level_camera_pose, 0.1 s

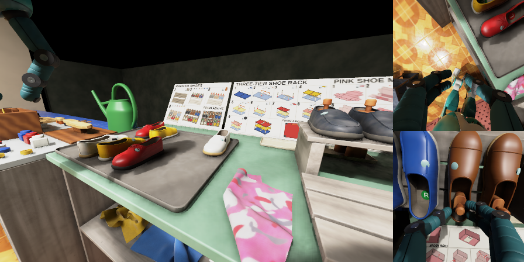R 580 13 260, 0 100 5, -93 -2 37, 24, tips 0 -21 145, 12 20 147, -12 21 147. L -248 -4 191, 0 100 1, 90 0 43, 24, tips 0 21 146, 12 -20 146, -12 -20 146. Base. Head 0 15. Camera 203, 0 26 97, 100 0 0
R645503315500600505407498537024t500500500i500500500m500500500 L438499298500600501590500543024t500500500i500500500m500500500 B500500500 E500500

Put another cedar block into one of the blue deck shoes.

R645498316500600505407498537024 L438499298500600501590500543025
